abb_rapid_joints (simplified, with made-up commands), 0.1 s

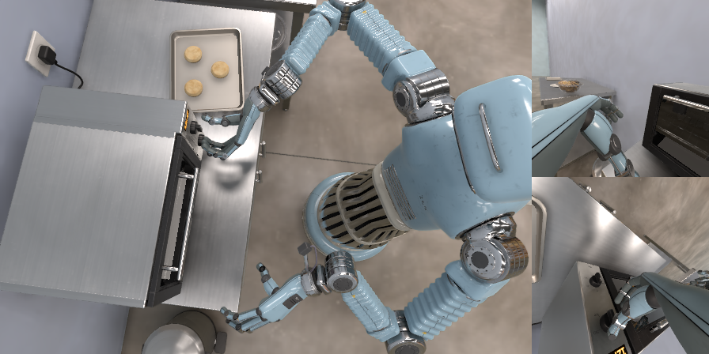R joints 8 79 -3 128 -129 50 95, 522 -321 1190, 90 -44 0, 31 64 -71, 51, tips 16 55 128, 25 123 127, 6 123 127, -11 124 122, -27 126 106. L joints 34 34 -29 129 0 -88 100, 560 97 1177, 45 -56 -70, -83 -55 -9, 108, tips 16 -23 126, 25 -155 128, 6 -155 127, -11 -156 122, -28 -156 103. Torso joints 526. Camera 480 26 2092, -7 -19 -98, -94 33 0
T_ROB_R: MoveAbsJ [8.1,78.6,-2.7,128.3,-128.9,49.9,94.5], v10, fine, tool0;
T_ROB_R: g_MoveTo 51.2;
T_ROB_R: Set_thumb [16.4,55.1,127.8];
T_ROB_R: Set_index [24.8,122.6,127.3];
T_ROB_R: Set_middle [6.4,122.9,127.2];
T_ROB_R: Set_ring [-11.2,124.3,122.4];
T_ROB_R: Set_little [-27.2,126.0,106.3];
T_ROB_L: MoveAbsJ [33.7,34.2,-28.5,128.8,0.4,-88.4,100.1], v10, fine, tool0;
T_ROB_L: g_MoveTo 108.0;
T_ROB_L: Set_thumb [16.1,-22.8,126.3];
T_ROB_L: Set_index [25.3,-155.5,127.7];
T_ROB_L: Set_middle [6.5,-155.1,127.3];
T_ROB_L: Set_ring [-11.4,-155.9,122.4];
T_ROB_L: Set_little [-28.0,-155.7,103.1];
Set_torso [525.6];

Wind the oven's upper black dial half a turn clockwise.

T_ROB_R: MoveAbsJ [11.1,78.6,-5.2,124.8,-127.4,48.7,92.3], v150, fine, tool0;
T_ROB_R: g_MoveTo 42.6;
T_ROB_R: Set_thumb [16.4,59.1,126.8];
T_ROB_R: Set_index [24.8,117.6,127.3];
T_ROB_R: Set_middle [6.3,117.9,127.2];
T_ROB_R: Set_ring [-11.2,119.3,122.4];
T_ROB_R: Set_little [-27.2,121.0,106.3];
T_ROB_L: MoveAbsJ [33.7,34.2,-28.5,128.8,0.5,-88.5,100.1], v10, fine, tool0;
T_ROB_L: Set_index [25.3,-155.4,127.7];
